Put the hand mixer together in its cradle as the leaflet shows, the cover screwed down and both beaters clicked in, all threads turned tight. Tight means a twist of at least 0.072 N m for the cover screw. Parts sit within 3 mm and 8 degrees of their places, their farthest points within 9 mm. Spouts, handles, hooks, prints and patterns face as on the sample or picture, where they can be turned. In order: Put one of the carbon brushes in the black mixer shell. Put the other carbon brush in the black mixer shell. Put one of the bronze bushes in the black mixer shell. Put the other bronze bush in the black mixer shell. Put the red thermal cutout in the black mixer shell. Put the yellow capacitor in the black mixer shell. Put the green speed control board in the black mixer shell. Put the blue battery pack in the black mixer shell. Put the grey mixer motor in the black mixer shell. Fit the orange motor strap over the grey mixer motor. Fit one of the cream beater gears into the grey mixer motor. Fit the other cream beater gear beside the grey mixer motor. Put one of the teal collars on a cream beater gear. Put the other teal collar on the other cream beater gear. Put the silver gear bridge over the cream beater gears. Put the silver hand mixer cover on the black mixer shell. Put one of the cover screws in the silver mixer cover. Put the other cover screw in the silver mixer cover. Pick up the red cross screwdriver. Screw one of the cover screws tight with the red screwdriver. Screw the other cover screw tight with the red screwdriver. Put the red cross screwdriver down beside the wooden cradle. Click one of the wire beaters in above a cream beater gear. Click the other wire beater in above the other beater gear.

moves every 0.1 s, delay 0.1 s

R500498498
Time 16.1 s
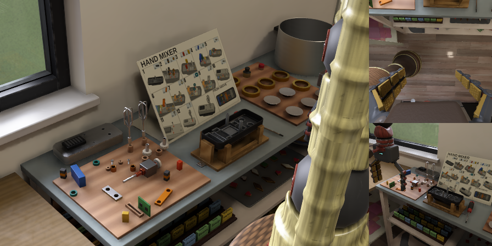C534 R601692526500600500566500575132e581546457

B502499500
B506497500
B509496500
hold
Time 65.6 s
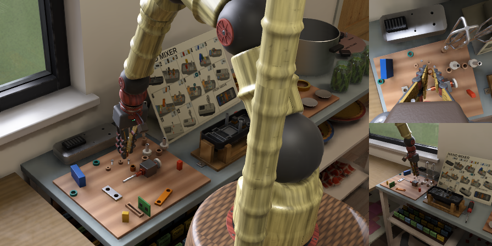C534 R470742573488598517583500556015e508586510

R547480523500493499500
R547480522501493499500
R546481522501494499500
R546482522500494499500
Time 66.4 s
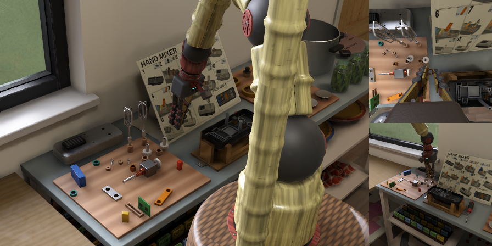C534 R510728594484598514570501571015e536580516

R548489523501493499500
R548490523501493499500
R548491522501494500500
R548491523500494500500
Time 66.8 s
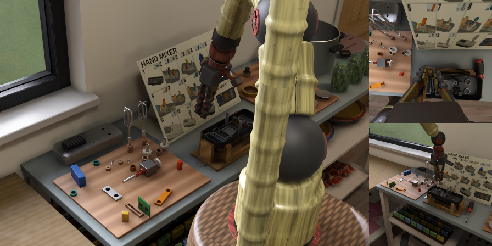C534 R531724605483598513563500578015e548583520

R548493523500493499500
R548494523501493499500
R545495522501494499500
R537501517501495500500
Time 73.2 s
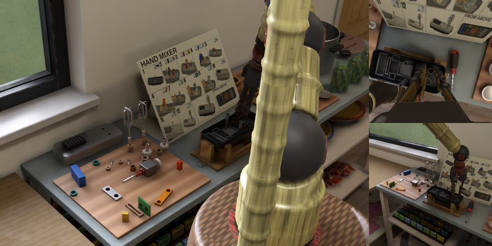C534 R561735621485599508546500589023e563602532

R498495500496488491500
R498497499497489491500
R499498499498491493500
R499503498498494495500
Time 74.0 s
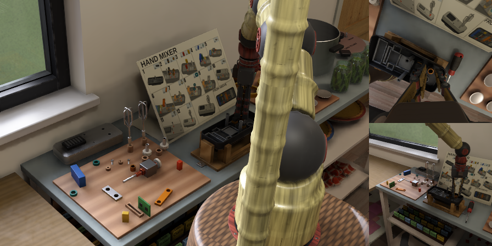C534 R560737622500600500527500596023e557606535

hold
hold
R500498499500500500477
hold
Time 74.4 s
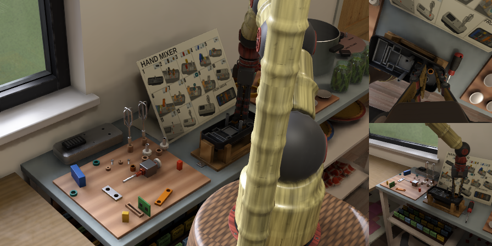C534 R560737622500600500527500596023e557606535

hold
hold
hold
hold
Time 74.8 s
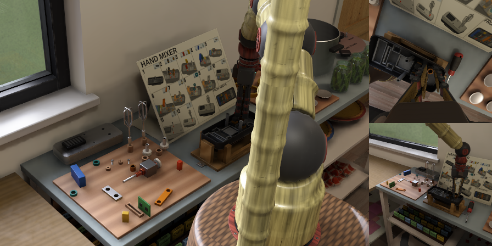C534 R560737622500600500527500596015e557607535

R500498498
hold
hold
hold
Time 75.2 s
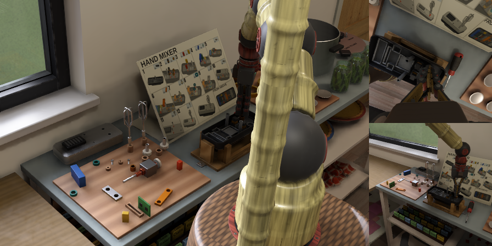C534 R560737622500600500527500596000e557606535

R500501498
R500505498
R500506498
R500505499
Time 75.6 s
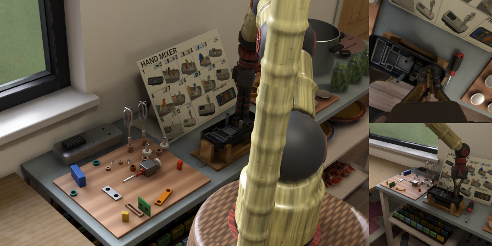C534 R560738622500600500527500596000e557608535

R500507498
R500509498
R500511498
R500512498
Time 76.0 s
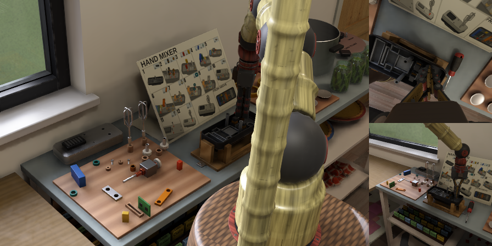C534 R560739622500600500527500596000e557609536

R500511497
hold
hold
R500503497500500500528
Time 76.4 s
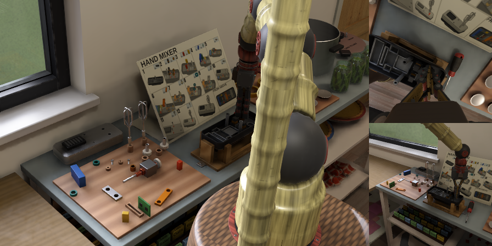C534 R560739622500600500527500596000e557610536

R500494496
R498480495
R493464493501501500500
R481459486501503500500
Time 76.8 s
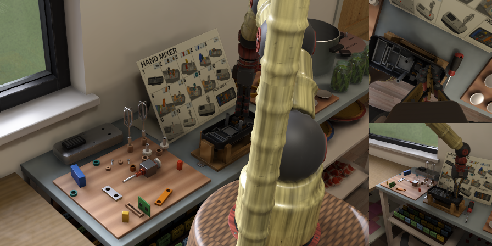C534 R559735622500600500527500596000e557607535

R469467478500505500500
R461482475499506500500
R457494476499507500500
R456502474499507500500
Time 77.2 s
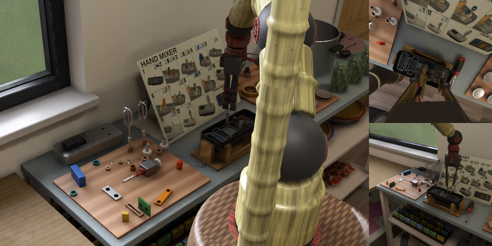C534 R543724611500600500536500593033e548590528

R456502474500507501500
R456502472500508501500
R456502472500508501500
R456504472500507500500
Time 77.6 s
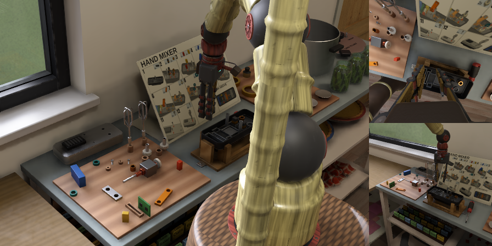C534 R524726600500600501546499589034e538585523

R456505473499507500500
R456506474499507501500
R457507474500507501500
R457508473500507501500
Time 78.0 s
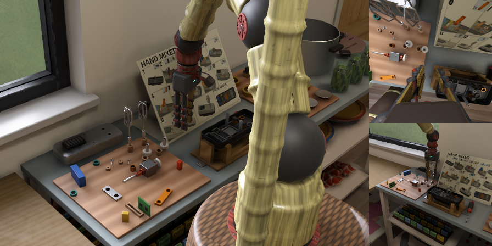C534 R506729589500600500555500583034e527584518

R457508473500507500500
R457509474500507500500
R457510473500507501500
R457511474500507501500
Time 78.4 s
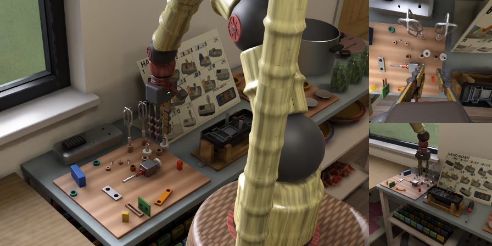C534 R487734577501600501564499577034e516585514

R459510475500507501500
R466511479499506501500
R475512484500504501500
R486513491500502501500
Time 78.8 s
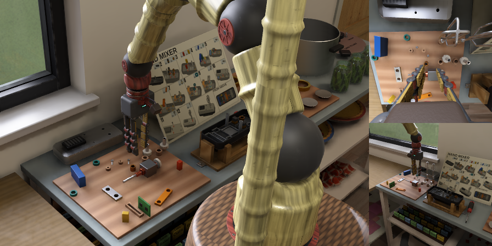C534 R472740568500600500570500571034e506588511

R495512495
R500507498
hold
hold
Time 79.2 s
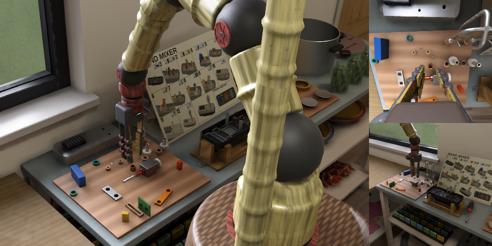C534 R471744567500600500571500571034e505591512

hold
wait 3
R500498499
R500499499
R500505499
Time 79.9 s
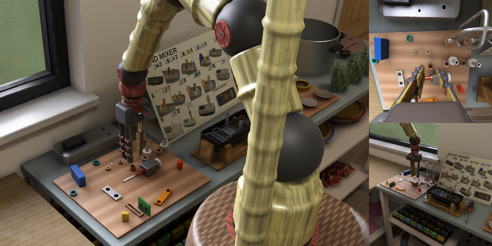C534 R471744567500600500571500571034e505591512

R499512499
R499518500500501499500
R499520501
R500517499
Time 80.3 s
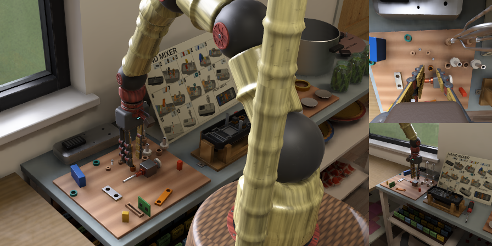C534 R470750568501600500571500570034e503597514

R500511499
R501504498
R501500498
hold
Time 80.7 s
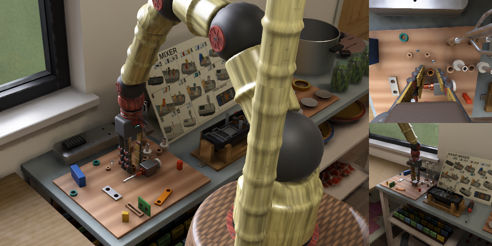C534 R470755568501600500571500570034e503600515

hold
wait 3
R501499499
Re497501505
hold
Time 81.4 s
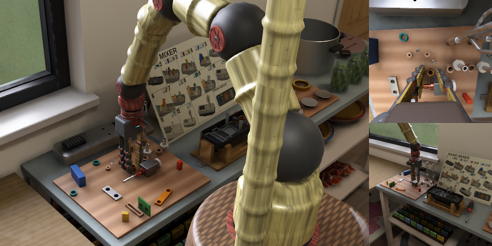C534 R470755568501600500571500570034e503600515

hold
R500498499
R500498499500500500475
hold
R500498499
hold
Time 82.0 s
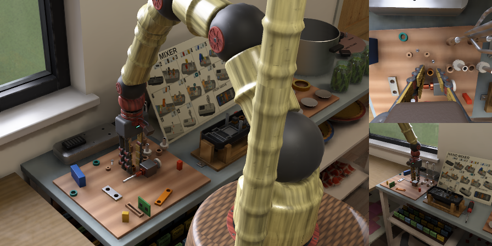C534 R470755568501600500571500570034e502600516

hold
hold
hold
hold
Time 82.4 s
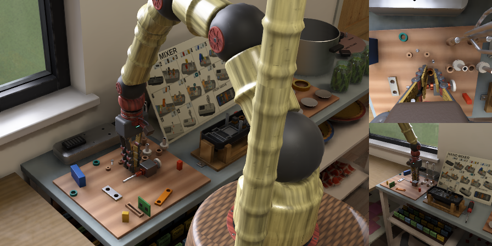C534 R470755568501600500571500570016e502600516

hold
hold
hold
hold
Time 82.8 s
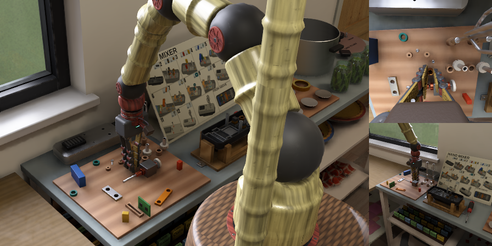C534 R470755568501600500571500570015e502600516

hold
hold
R500490499
R502481500
R509471503
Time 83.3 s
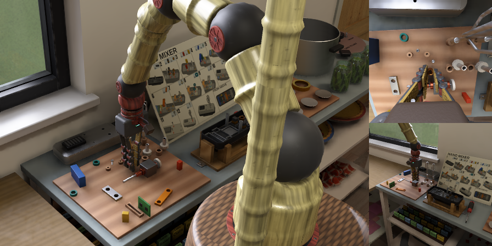C534 R470752568500600500571500570015e503597515

R519468506500501500500
R531470512500503500500
R542477517500504500500
R547481521500503500500
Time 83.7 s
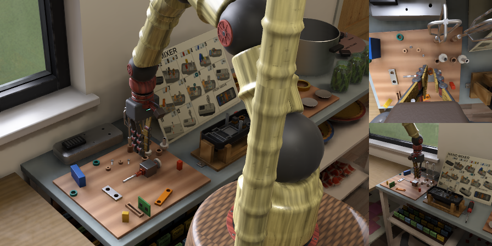C534 R483740574500600500574500567015e512588515

R547482521500503500500
R547482520500504499500
R547483520500504499500
R547483520501503499500
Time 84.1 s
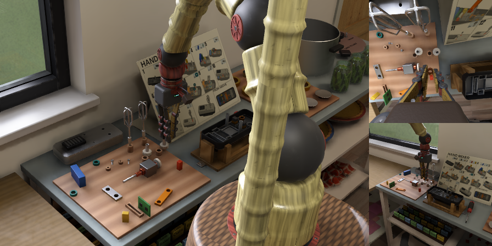C534 R500734582500600500577500564015e522585517

R547485520501503499500
R548486520500504500500
R548488520500504500500
R548489522501504499500
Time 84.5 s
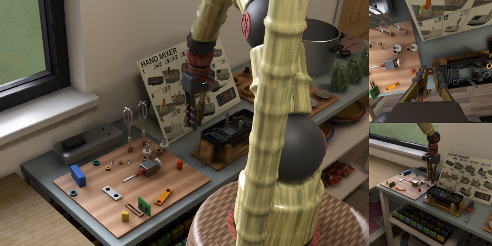C534 R521728592499600500580501560015e534583520

R548490521500504499500
R548492520500503499500
R548493520501503500500
R548493521501504500500
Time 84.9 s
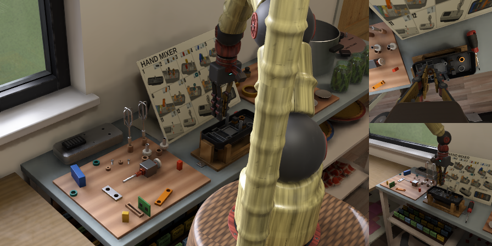C534 R544725604499600500583501555015e549585524

R548494520500504499500
R543497518500503499500
R535503514501503499500
R523508510
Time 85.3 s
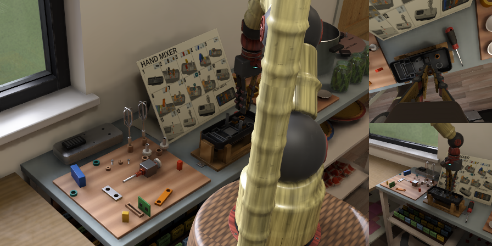C534 R563725613499600500586501551015e559591528

R514512505501501500500
R507515502
R504517500
R502516500
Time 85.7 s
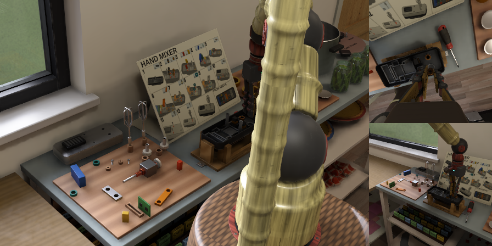C534 R567731615499600500587501550015e561596530

R501513499
R500506498
R500501498
hold
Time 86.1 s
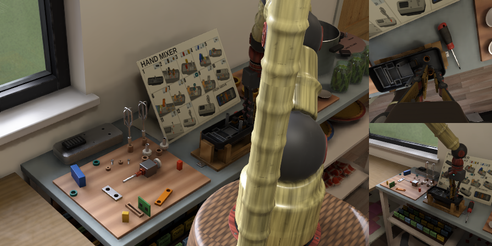C534 R567736615499600501587500550015e562600532

hold
hold
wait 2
R500501498
R501504497
